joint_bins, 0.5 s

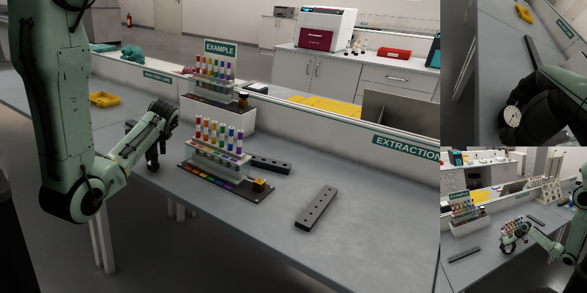R joints -25 -11 119 24 -80 -41, 381 245 31, 0 0 -100, 39 92 0, 38, tips 20 27 149, 31 85 150, 8 85 150, -13 48 79. Torso joints 705. Base. Camera -93 -591 587, 61 65 -45, 74 -66 5

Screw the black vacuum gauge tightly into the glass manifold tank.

133 130 137 130 116 128 46 128 138 126 127 122 127 128 122 126 128 128 123 128 128 128 128
